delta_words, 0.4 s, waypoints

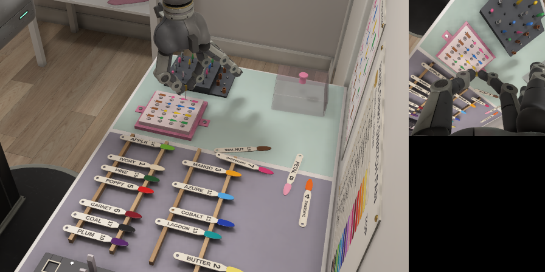R -26 638 860, 7 100 4, 87 -8 48, 4, tips 0 -15 176, 30 116 165, 0 12 178, -30 116 165. Base. Camera 739, 2 68 73, 100 -3 0

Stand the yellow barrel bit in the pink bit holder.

R right 1 down 25 near 25 tipaway 0 close 4t500502499i500500499m500497499r500500499 B500500500
